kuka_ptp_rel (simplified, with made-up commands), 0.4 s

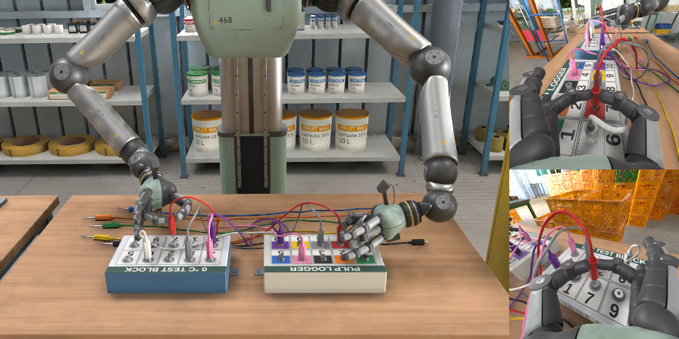R joints 26 52 -91 100 45 -8 138, 532 -164 122, 87 43 -23, 45 -90 1, 7, tips 0 -14 130, 23 78 145, 0 10 132, -23 78 145. L joints 46 46 -94 54 -4 68 124, 527 219 89, 11 -97 -23, -99 -9 -10, 6, tips 0 15 131, 23 -78 145, 0 -9 132, -23 -78 145. Torso joints 880. Base. Camera 1563 67 671, -92 -3 -38, -3 100 -2

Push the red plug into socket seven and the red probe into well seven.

R: PTP_REL {A1 -0.36, A2 -2.96, A3 -1.37, A4 -5.64, A5 1.33, A6 2.07, A7 1.73}
R: GRIP(0.0)
L: PTP_REL {A1 -0.96, A2 -2.76, A3 0.05, A4 -5.07, A5 0.45, A6 2.27, A7 -0.27}
L: GRIP(0.0)
SET_torso({t1 1.1})
